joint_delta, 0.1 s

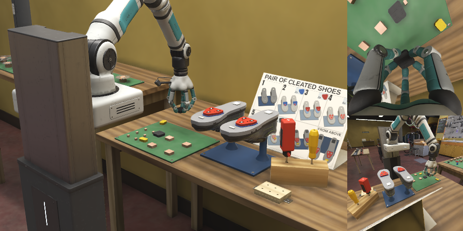R joints -17 51 91 0 38 19, 619 168 112, 0 0 -100, 100 -5 0, 39, tips 0 -29 147, 26 -8 146, 16 22 146, -16 22 146, -26 -8 146. Torso joints 763. Base. Camera -800 -1197 809, 66 66 -35, 70 -71 -2

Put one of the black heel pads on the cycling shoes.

R540452528499520456485t500510495i489502495m495490495r504489495l511502495 B500500500
